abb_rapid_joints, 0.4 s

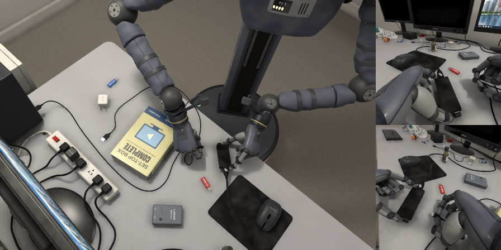R joints 13 56 -53 106 44 -28 46, 420 -182 26, -12 45 -88, 99 16 -5, 0, tips 19 36 107, 21 55 107, 7 45 63, -10 43 56, -22 42 51. L joints 22 20 -82 97 -34 -55 127, 424 -77 22, 28 -60 -75, -96 -24 -16, 61, tips 15 5 124, 15 -97 125, 7 -45 63, -10 -43 56, -22 -42 51. Torso joints 740. Base. Camera 880 -230 1028, -48 0 -88, -14 99 7
T_ROB_R: MoveAbsJ [13.5,56.4,-52.9,106.5,43.7,-28.2,46.5], vmax, fine, tool0;
T_ROB_R: g_MoveTo 0.0;
T_ROB_R: Set_thumb [18.6,36.0,106.6];
T_ROB_R: Set_index [21.1,54.8,107.4];
T_ROB_R: Set_middle [6.6,44.6,62.6];
T_ROB_R: Set_ring [-9.9,43.2,55.8];
T_ROB_R: Set_little [-21.9,41.8,50.8];
T_ROB_L: MoveAbsJ [22.2,19.9,-81.7,96.5,-34.3,-55.1,127.1], vmax, fine, tool0;
T_ROB_L: g_MoveTo 60.8;
T_ROB_L: Set_thumb [15.5,4.6,124.2];
T_ROB_L: Set_index [15.3,-97.2,125.0];
T_ROB_L: Set_middle [6.6,-45.3,62.8];
T_ROB_L: Set_ring [-9.9,-42.9,55.8];
T_ROB_L: Set_little [-22.0,-41.9,51.0];
Set_torso [740.2];
Set_base [0.0,0.0,0.0];

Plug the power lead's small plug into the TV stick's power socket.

T_ROB_R: MoveAbsJ [13.7,54.7,-53.5,102.6,44.0,-27.1,45.6], vmax, fine, tool0;
T_ROB_R: g_MoveTo 0.4;
T_ROB_R: Set_thumb [21.4,49.1,98.7];
T_ROB_R: Set_index [20.8,44.6,101.3];
T_ROB_R: Set_middle [6.6,44.4,62.7];
T_ROB_R: Set_ring [-10.1,43.4,55.7];
T_ROB_R: Set_little [-21.5,41.8,50.8];
T_ROB_L: MoveAbsJ [21.6,19.7,-82.4,95.9,-38.8,-55.4,128.8], vmax, fine, tool0;
T_ROB_L: g_MoveTo 46.4;
T_ROB_L: Set_thumb [14.8,-28.4,124.2];
T_ROB_L: Set_index [16.8,-65.2,125.0];
T_ROB_L: Set_middle [6.6,-45.4,62.8];
T_ROB_L: Set_ring [-10.0,-43.0,55.5];
T_ROB_L: Set_little [-21.6,-42.0,51.1];
